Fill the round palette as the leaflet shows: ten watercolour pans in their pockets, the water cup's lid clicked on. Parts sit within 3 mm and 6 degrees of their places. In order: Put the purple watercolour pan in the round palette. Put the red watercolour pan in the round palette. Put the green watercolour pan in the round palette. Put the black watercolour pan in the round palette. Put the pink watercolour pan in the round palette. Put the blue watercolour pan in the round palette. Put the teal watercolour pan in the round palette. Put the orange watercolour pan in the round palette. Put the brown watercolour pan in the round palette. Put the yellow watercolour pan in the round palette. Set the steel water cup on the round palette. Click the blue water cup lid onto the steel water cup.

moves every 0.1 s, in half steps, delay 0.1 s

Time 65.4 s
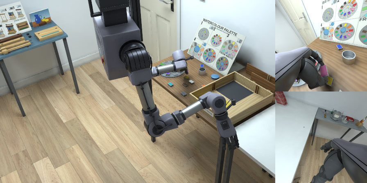C537 R587791528518594529525524406096t515488623i526605624m505606625r484606622l460602603e494763529 L551809709527596502512499401019t515478624i522432625m505455564r488458557l472461552e465764650

L439514531501460502500
L446514527500464500500
L456514521500472500500
L471514514499482503500
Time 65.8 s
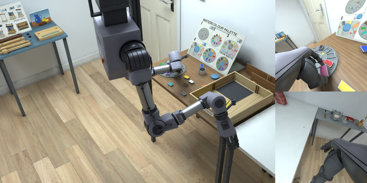C537 R587791528518594529525524406096t515488623i526605624m505606625r484606622l460602603e494763529 L539811716526596509537499407019t515478624i522432625m505455564r488458557l472461552e461764654

L484510508499490503500
L493506504
L496504501
hold
